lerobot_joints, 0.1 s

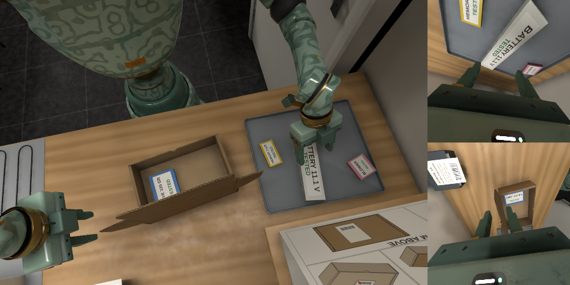R joints 78 23 -49 72 125 -140 5, 574 -167 1069, -1 18 -98, -100 2 1, 33. L joints 36 40 -24 92 66 -97 54, 571 365 908, 45 4 -89, -9 100 1, 75. Torso joints 356. Base. Camera 681 84 1578, -33 6 -94, 35 94 -6
{"right_j1.pos": 78.5, "right_j2.pos": 23.0, "right_j3.pos": -49.2, "right_j4.pos": 71.9, "right_j5.pos": 124.7, "right_j6.pos": -139.7, "right_j7.pos": 5.2, "right_grip.pos": 30, "left_j1.pos": 36.5, "left_j2.pos": 40.3, "left_j3.pos": -24.0, "left_j4.pos": 92.3, "left_j5.pos": 66.0, "left_j6.pos": -97.4, "left_j7.pos": 54.2, "left_grip.pos": 69, "t1.pos": 356.4, "forward.pos": 0.0, "left.pos": 0.0, "turn_left.pos": 0.0}

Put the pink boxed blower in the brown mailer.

{"right_j1.pos": 78.5, "right_j2.pos": 23.0, "right_j3.pos": -49.3, "right_j4.pos": 71.9, "right_j5.pos": 124.8, "right_j6.pos": -139.7, "right_j7.pos": 5.2, "right_grip.pos": 30, "left_j1.pos": 35.9, "left_j2.pos": 43.2, "left_j3.pos": -21.1, "left_j4.pos": 86.1, "left_j5.pos": 65.0, "left_j6.pos": -88.4, "left_j7.pos": 44.3, "left_grip.pos": 69, "t1.pos": 356.4, "forward.pos": 0.0, "left.pos": 0.0, "turn_left.pos": 0.0}
